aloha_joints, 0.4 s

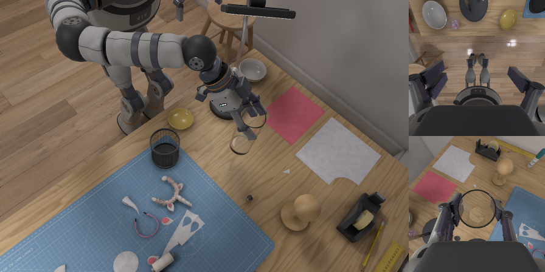R joints 136 25 83 62 -80 -59 9, 667 -102 215, 58 33 -74, 50 -87 0, 62. L joints 158 12 90 83 -49 -103 76, 344 8 280, 0 0 -100, 0 -100 0, 120. Torso joints 359. Camera 815 -494 808, -29 40 -87, 69 72 10
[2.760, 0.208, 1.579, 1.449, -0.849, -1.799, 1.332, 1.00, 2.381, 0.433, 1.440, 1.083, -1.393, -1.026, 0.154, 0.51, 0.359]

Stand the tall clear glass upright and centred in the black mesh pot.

[2.762, 0.208, 1.580, 1.451, -0.849, -1.799, 1.333, 1.00, 2.481, 0.735, 1.483, 1.397, -1.359, -1.128, 0.142, 0.43, 0.359]
